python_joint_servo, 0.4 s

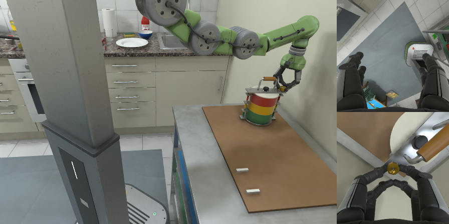R joints 34 52 14 36 134 128 19, 583 -536 187, 0 0 -100, 15 99 0, 19, tips 18 -16 147, 18 18 146, -18 6 142, -18 -5 142. L joints 49 -27 85 60 72 -161 113, 325 477 196, 0 0 -100, 0 -100 0, 126, tips 18 74 147, 18 -74 147, -18 -74 147, -18 74 147. Torso joints 819. Base. Camera -459 -579 629, 70 44 -56, 55 -83 3
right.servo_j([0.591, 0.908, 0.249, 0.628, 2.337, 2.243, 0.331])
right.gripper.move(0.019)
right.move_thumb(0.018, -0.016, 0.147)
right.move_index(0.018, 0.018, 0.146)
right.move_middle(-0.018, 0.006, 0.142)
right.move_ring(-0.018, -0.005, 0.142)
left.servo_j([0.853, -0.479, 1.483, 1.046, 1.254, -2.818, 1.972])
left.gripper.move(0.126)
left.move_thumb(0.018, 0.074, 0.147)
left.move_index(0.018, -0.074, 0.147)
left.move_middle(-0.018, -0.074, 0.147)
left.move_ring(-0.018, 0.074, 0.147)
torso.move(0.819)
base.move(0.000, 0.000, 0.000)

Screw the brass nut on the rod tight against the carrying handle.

right.servo_j([0.610, 0.940, 0.168, 0.684, 2.329, 2.258, 0.918])
right.gripper.move(0.004)
right.move_thumb(0.018, 0.009, 0.135)
right.move_index(0.018, -0.015, 0.129)
right.move_middle(-0.018, -0.016, 0.130)
right.move_ring(-0.018, 0.017, 0.129)
left.servo_j([0.853, -0.479, 1.483, 1.045, 1.254, -2.818, 1.972])
